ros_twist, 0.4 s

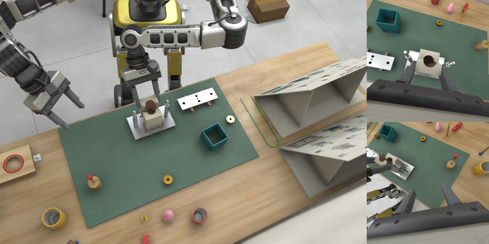R 526 -250 190, 26 45 -85, 87 -50 0, 64. L 452 -35 118, 56 17 -81, 29 -96 0, 56. Base. Camera 949 -64 959, -44 14 -89, 12 99 10

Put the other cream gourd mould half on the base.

right_twist: {linear: {x: 0.000, y: 0.000, z: 0.000}, angular: {x: 0.00, y: 0.00, z: 0.00}}
right_gripper: {position: 0.064}
left_twist: {linear: {x: 0.001, y: 0.001, z: -0.035}, angular: {x: 0.00, y: 0.00, z: 0.00}}
left_gripper: {position: 0.045}
cmd_vel: {linear: {x: 0.000, y: 0.000}, angular: {z: 0.000}}
